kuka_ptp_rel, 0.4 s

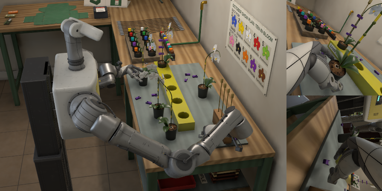R joints 52 28 -34 74 107 -97 -136, 637 -48 42, 15 69 -71, -98 21 0, 15, tips 16 29 122, 18 72 123, 7 47 81, -11 43 72. L joints -34 26 18 133 7 -40 102, 403 542 69, 84 -27 -47, -31 -95 0, 52, tips 11 -5 134, 16 -98 136, 7 -47 80, -11 -43 71. Torso joints 698. Base. Camera 125 -1339 1163, 12 83 -54, 99 -16 -2

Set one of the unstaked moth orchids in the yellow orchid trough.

L: PTP_REL {A1 0.38, A2 -0.11, A3 -0.19, A4 -0.12, A5 -0.22, A6 -0.21, A7 -0.04}
L: GRIP(25.7)
L: SET_thumb({thumb_x 0.7, thumb_y -3.3, thumb_z 0.2})
L: SET_index({index_x 0.9, index_y 3.7, index_z 0.2})
L: SET_middle({middle_x 0.0, middle_y -0.1, middle_z -0.1})
L: SET_ring({ring_x 0.0, ring_y -0.1, ring_z -0.2})
